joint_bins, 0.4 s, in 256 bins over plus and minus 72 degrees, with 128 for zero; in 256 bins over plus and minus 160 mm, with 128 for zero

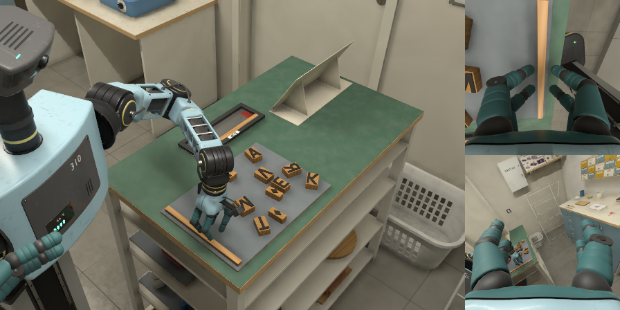R joints 27 53 42 128 -70 82 -70, 368 -275 550, 66 74 -10, 68 -65 -34, 112, tips 19 -66 131, 19 66 131, -19 66 131, -19 -66 131. L joints -5 63 -14 136 -116 94 -63, 302 248 67, -5 -11 -99, -34 -93 12, 24, tips 18 20 131, 19 -20 131, -19 -20 131, -19 20 131. Torso joints 781. Base. Camera 659 -486 1032, -28 70 -66, 93 37 0

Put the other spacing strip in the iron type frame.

128 128 128 128 128 128 128 255 128 128 128 128 128 128 128 128 128 128 128 128 128 128 127 128 128 127 128 54 128 128 128 128 128 128 128 128 128 128 128 128 128 128 128 128
